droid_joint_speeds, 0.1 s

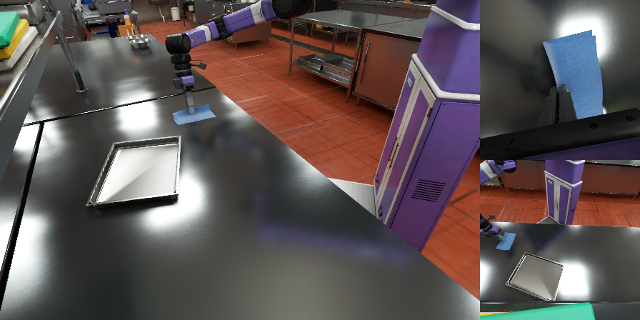R joints 22 73 -95 112 -100 83 -133, 660 275 605, -14 15 -98, -67 71 21, 2. Torso joints 371. Camera 108 1204 1083, 29 -77 -57, -95 -32 -4

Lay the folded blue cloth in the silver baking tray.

[0.02, -0.27, 0.21, -0.03, -0.14, 0.26, -0.10, 1.00, 0.002]
